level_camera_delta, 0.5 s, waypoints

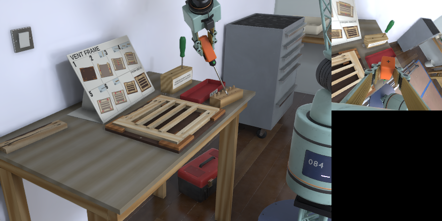R 163 349 1442, 16 78 61, 88 -40 28, 41. Camera 627, 0 40 91, 100 1 0

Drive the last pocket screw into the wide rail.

R571467536515541528491
